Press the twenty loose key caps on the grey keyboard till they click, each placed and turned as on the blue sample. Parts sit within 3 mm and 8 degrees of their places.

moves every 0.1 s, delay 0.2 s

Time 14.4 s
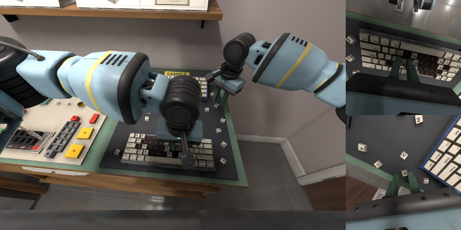C551 R549594343500600500439500579025e602542287 L505594289500600500401500510017e428530297 E500551

L500500500
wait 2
R501505501 L501502500
R501511502 L502503499500500501500
R501518503 L502504499
R500520502 L501503499
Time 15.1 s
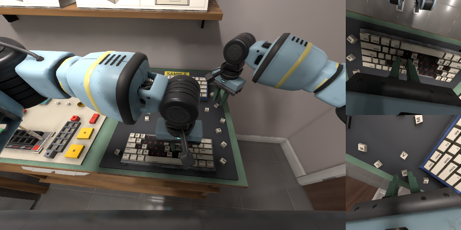C551 R550594344500600500439500579025e602542287 L505595289500600500400500510017e428530297 E500551

R500516501
R500510501501500500500
R500505500 L500500500
hold
hold
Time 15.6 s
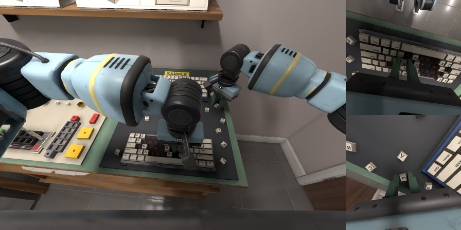C551 R550602345500600500439500579024e602546287 L506596289500600500400500510017e429531297 E500551

hold
R501502499
R501501499
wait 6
R501501499500500500489 L501500500500500500515
L501500500500500500508
L500500500
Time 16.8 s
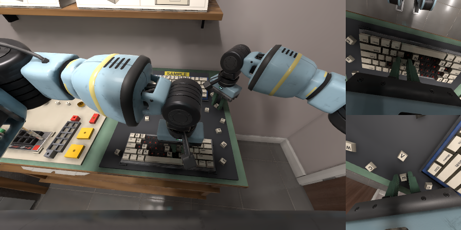C551 R550602345500600500439499579025e602546287 L506596289500600500400500510017e429531297 E500551

hold
L502498500500500499500
L506495500500500497500
L510495500499500496500
L513497500499500495500
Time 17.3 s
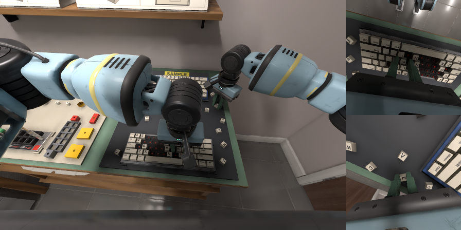C551 R550602345500600501439499579017e602546287 L506595289500600500400500510025e429531297 E500551

L511502500500500495500
L506507500500500497500
L501508500
L500505500
hold
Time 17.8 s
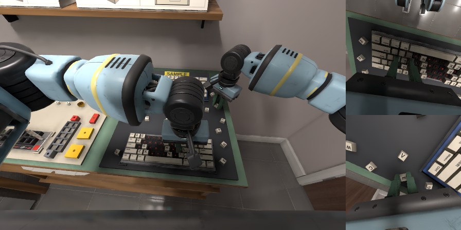C551 R550602344500600501439499579017e602546287 L511595289508600499401508510025e430533297 E500551

hold
R499494500499501500500 L499497501500502500500
R497486498499503500500 L497491503500505501500
R487477492500506500500 L490489509500510502500
R476475484501510499500 L480492516500516503500
